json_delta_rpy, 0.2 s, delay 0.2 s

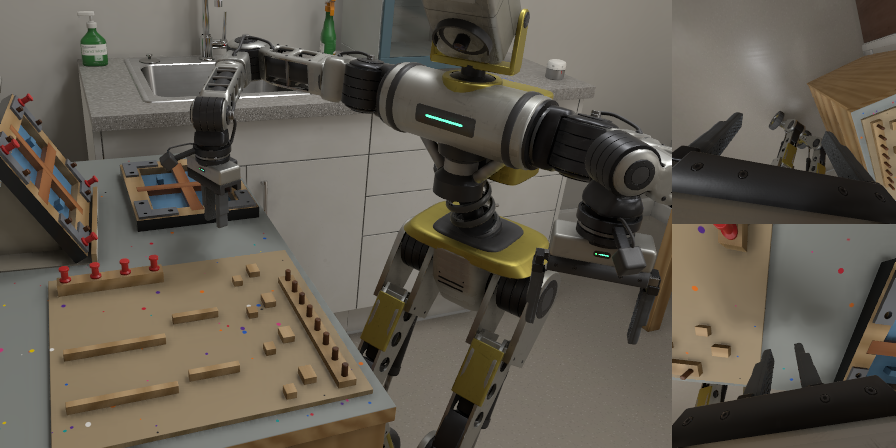R 322 -352 80, -3 0 -100, -8 -100 1, 30. L 330 369 205, 0 0 -100, 42 -91 0, 110. Base. Camera 1069 597 671, -68 -58 -45, -67 74 6

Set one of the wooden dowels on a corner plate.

{"right": {"position": {"x": -2.6, "y": 44.0, "z": -0.3}, "rotation": {"roll": 0.3, "pitch": 0.3, "yaw": 5.4}, "grip": 0.24}}
